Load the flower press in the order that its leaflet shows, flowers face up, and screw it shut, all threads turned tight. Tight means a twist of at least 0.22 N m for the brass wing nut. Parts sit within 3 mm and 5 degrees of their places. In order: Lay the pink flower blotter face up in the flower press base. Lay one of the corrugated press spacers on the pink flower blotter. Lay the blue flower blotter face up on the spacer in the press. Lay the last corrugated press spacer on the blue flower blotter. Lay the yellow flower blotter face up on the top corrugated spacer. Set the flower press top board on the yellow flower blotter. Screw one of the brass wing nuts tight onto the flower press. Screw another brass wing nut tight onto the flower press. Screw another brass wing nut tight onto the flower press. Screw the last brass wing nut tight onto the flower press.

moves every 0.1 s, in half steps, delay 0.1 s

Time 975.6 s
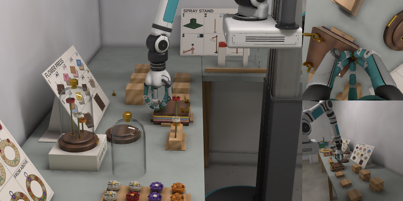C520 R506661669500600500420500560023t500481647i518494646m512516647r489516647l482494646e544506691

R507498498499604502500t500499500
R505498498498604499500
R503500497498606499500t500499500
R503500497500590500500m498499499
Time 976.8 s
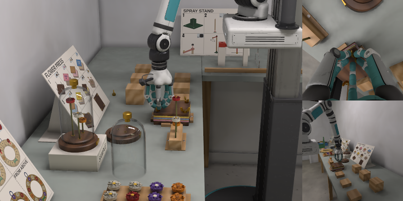C520 R507659668500600500505500600023t500480647i518494646m511515647r489516647l482494646e545505691

R494486500500406500500t500501500m500501500
R494494500500400500500m501501500
R500496500500396500500
R502498501500394500500
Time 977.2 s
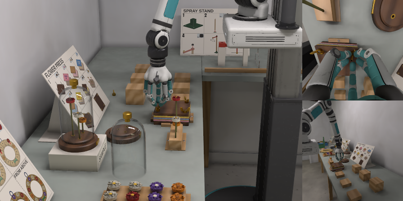C520 R506657668500600500439500579022t500481647i518494646m510515646r489516647l482494646e546503692

R502498501500396500500
R501498503500396500500
R503498503500394500500
R503498503500394500500
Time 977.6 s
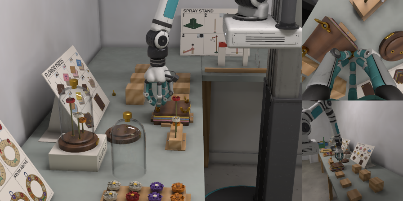C520 R506657668500600500401500511022t500481647i518494646m511515646r489516647l482494646e546503692

R502498501499396502500
R502498501499396502500
R502498501500394500500
R501498503502394501500
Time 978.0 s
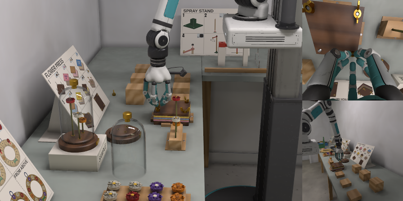C520 R506657668500600500423500436022t500481647i518494646m511515646r489516647l482494646e546503692

R501498503502396501500
R504498501500396500500
R504498501500394500500
R501498503500396500500
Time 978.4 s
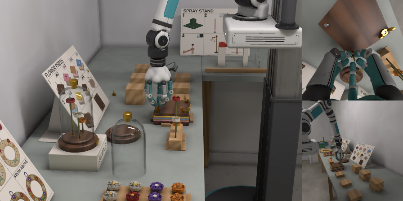C520 R506657668500600500492500400022t500481647i518494646m511515646r489516647l482494646e546503692

R499498502500398500500
R497498503500398500500
R497498501500398500500
R498498499499402502500
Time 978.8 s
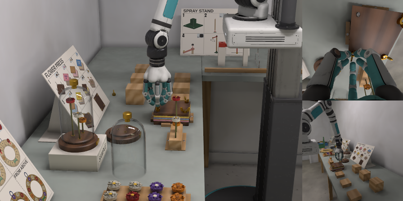C520 R505657668500600500565500424022t500481647i518494646m511515646r489516647l482494646e546503692

R498502499499418502500
R500506500500442500500
R502518501500470500500
R502524501500500500500
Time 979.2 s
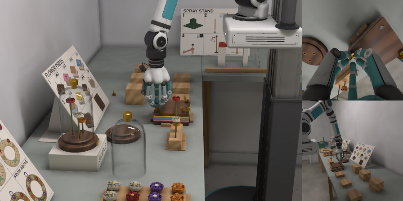C520 R505658667500600500595500468022t500481647i518494646m511515646r489516647l482494646e545504692

R501516503500548500500
R502504507499586502500
R503498508499602502500
R504496506500604500500i501502501
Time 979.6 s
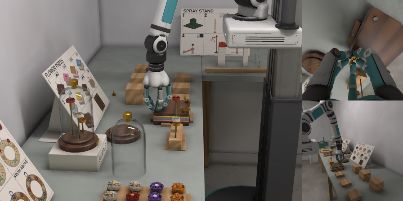C520 R505661668500600500573500432023t500481647i517492646m511515646r489517647l482494646e543507691

R504498506500604500500
R506498507500604500500r500498499
R507498505498604499500i502503500r499498499
R507498505498604499500r499497499
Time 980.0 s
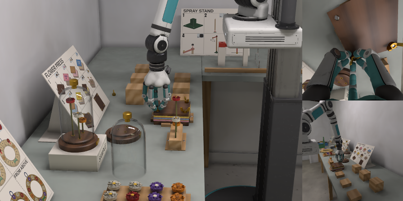C520 R505661669500600500503500400023t500481647i518493647m511515646r489517647l482494646e543506691

R507498505500606500500
R507498503500606500500
R508498501500604500500r500497499
R508498501500604500500i501501501
